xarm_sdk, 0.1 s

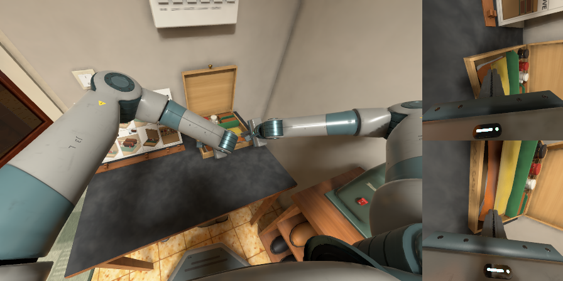R 660 -312 48, 67 10 -73, 73 11 68, 3. L 632 -115 49, 67 9 -73, 73 10 68, 3. Head -11 46. Camera 134 -19 598, 68 -14 -72, -20 -98 0
right.set_servo_cartesian([660.4, -312.1, 47.6, 137.3, 0.0, 98.3])
right.set_gripper_position(17)
left.set_servo_cartesian([632.0, -115.0, 48.6, 137.3, 0.2, 98.0])
left.set_gripper_position(17)
head.move(-11.5, 45.8)

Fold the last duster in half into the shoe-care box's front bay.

right.set_servo_cartesian([657.6, -312.7, 46.1, 136.0, -0.1, 98.2])
right.set_gripper_position(0)
left.set_servo_cartesian([629.2, -115.1, 46.5, 136.2, 0.1, 98.0])
left.set_gripper_position(0)
head.move(-11.6, 45.8)
